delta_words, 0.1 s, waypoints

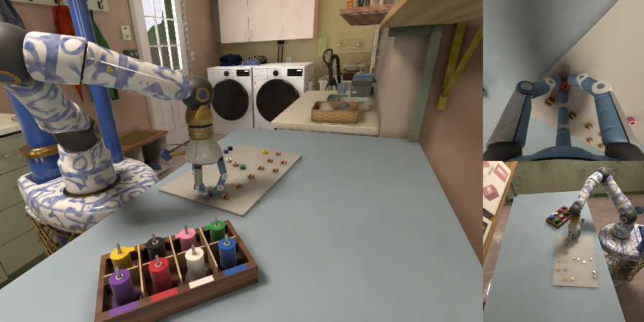R -104 341 609, 0 100 0, 28 0 96, 14, tips 0 -13 146, 14 8 146, -14 8 147. Base. Camera 365, -2 39 92, 100 5 0

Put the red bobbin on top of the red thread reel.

R left 1 up 15 near 2 tipaway 0 close 13t500512494i484492491m516491491 B500500500
